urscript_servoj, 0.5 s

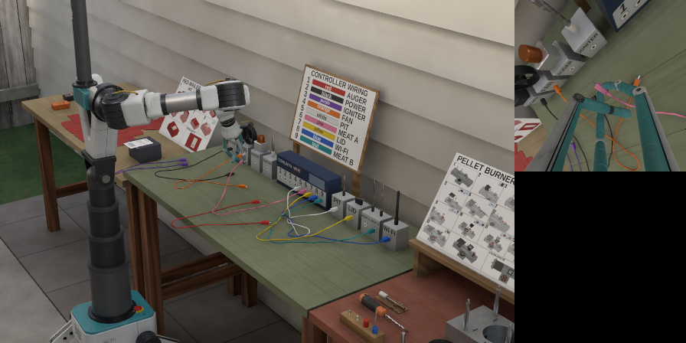R joints 103 37 -116 103 -104 51 48, 583 -46 95, 38 17 -91, -82 -38 -42, 38, tips 0 53 154, 9 5 201, -11 6 201. Torso joints 415. Base. Camera -837 -2666 1330, 45 80 -40, 87 -50 0
servoj([1.8036, 0.6397, -2.0322, 1.7918, -1.8073, 0.8934, 0.8361])
rq_move(200)
set_thumb([0.000, 0.053, 0.154])
set_index([0.009, 0.005, 0.201])
set_middle([-0.011, 0.006, 0.201])
set_torso([0.415])
set_base([0.000, 0.000, 0.0000])

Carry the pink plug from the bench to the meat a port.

servoj([1.8028, 0.6367, -2.0315, 1.7893, -1.8065, 0.8940, 0.8366])
rq_move(222)
set_index([-0.006, 0.004, 0.196])
set_middle([0.005, 0.005, 0.196])
set_base([0.002, -0.123, 0.0000])
